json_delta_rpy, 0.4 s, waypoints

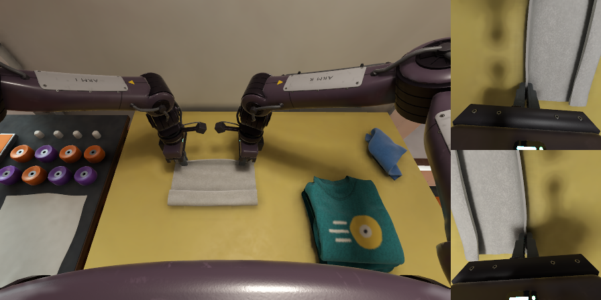R 494 -55 802, -7 10 -99, 100 0 -7, 4. L 493 137 802, -7 -10 -99, -100 0 7, 4. Base. Head 0 56. Camera 129 1 1416, 55 0 -83, 0 -100 0

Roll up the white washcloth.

{"right": {"position": {"x": -30.0, "y": 0.0, "z": 40.0}, "rotation": {"roll": 0.1, "pitch": -0.5, "yaw": 0.1}, "grip": 0.05}, "left": {"position": {"x": -30.0, "y": 0.0, "z": 40.0}, "rotation": {"roll": -0.2, "pitch": -0.1, "yaw": 0.1}, "grip": 0.05}, "base": {"forward": -0.4, "left": 0.2, "turn_left": 0.0}, "head": {"pan": 0.0, "tilt": -0.2}}
